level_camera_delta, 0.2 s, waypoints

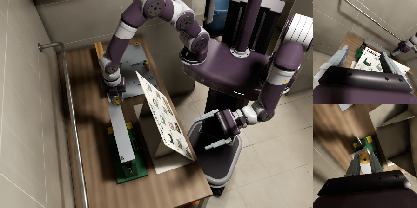R -205 928 732, 0 100 0, 100 0 4, 30. L 143 826 485, -92 32 -22, -32 -34 88, 94. Base. Camera 1170, -2 80 60, 100 3 0

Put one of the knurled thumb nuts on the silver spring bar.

R499506500500500500495 L500500500500500500500 B500500500
